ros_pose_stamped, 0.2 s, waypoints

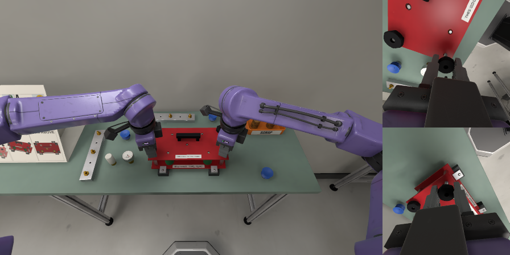R 433 -113 133, 0 0 -100, -90 43 0, 30. L 431 131 135, 0 0 -100, -98 -21 0, 30. Base. Head 0 52. Camera 126 0 636, 62 0 -78, 0 -100 0
right_pose: {position: {x: 0.4333, y: -0.1130, z: 0.1332}, orientation: {x: 0.534, y: -0.845, z: 0.000, w: 0.000}}
right_gripper: {position: 0.0302}
left_pose: {position: {x: 0.4306, y: 0.1310, z: 0.1346}, orientation: {x: 0.777, y: -0.630, z: -0.001, w: 0.001}}
left_gripper: {position: 0.0299}
base: {forward: 0.0000, left: 0.0000, turn_left: 0.000}
head: {pan: 0.000, tilt: 0.901}

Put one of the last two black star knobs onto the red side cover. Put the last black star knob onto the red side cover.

right_pose: {position: {x: 0.4334, y: -0.1130, z: 0.1211}, orientation: {x: 0.556, y: -0.831, z: 0.000, w: 0.000}}
right_gripper: {position: 0.0203}
left_pose: {position: {x: 0.4308, y: 0.1311, z: 0.1225}, orientation: {x: 0.806, y: -0.592, z: -0.001, w: 0.001}}
left_gripper: {position: 0.0000}
head: {pan: -0.003, tilt: 0.900}
